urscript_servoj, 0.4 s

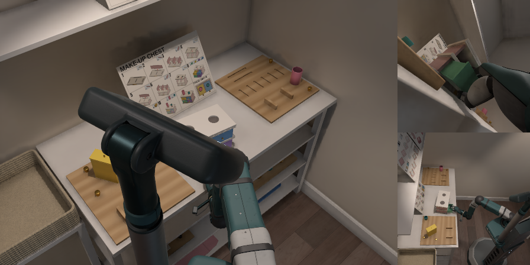R joints -36 79 99 -93 -2, 561 382 801, 70 49 -53, 41 33 85, 1, tips 17 42 120, 24 59 120, 4 57 115. Torso joints 653. Base. Camera -277 -28 1980, 61 32 -73, 47 -88 0
servoj([-0.6294, 1.3707, 1.7240, -1.6161, -0.0282])
rq_move(251)
set_thumb([0.017, 0.042, 0.120])
set_index([0.024, 0.059, 0.120])
set_middle([0.004, 0.057, 0.115])
set_torso([0.653])
set_base([0.000, 0.000, 0.0000])

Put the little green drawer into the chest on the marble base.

servoj([-0.6349, 1.3719, 1.7033, -1.5955, -0.0302])
rq_move(255)
set_thumb([0.019, 0.071, 0.102])
set_index([0.021, 0.047, 0.116])
set_middle([0.005, 0.046, 0.110])
set_base([0.000, 0.000, 0.0001])
